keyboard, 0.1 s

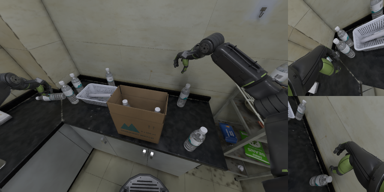R 221 288 548, 5 97 23, -39 -19 90, 48, tips 15 15 124, 24 77 126, 7 78 125, -10 40 66, -22 39 60. L -631 429 469, -8 99 8, 23 10 -97, 17, tips 15 -31 124, 23 -62 126, 7 -63 126, -10 -40 66, -21 -39 60. Base. Head 2 44. Camera 1439, 0 69 72, 100 0 0

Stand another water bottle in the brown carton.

R> d18 f15 w6 k1 e1 L> x1
